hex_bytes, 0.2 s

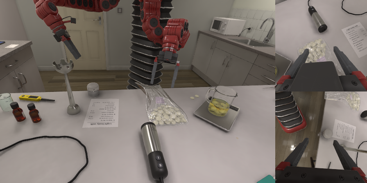R -305 261 748, 49 87 -8, 23 -21 -95, 80. L 128 298 559, -17 81 -55, -97 -3 25, 80. Camera 1337, 3 53 85, 100 -6 0

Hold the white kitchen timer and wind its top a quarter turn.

7A77F690871C8F39380007CDA1C87085077178F000
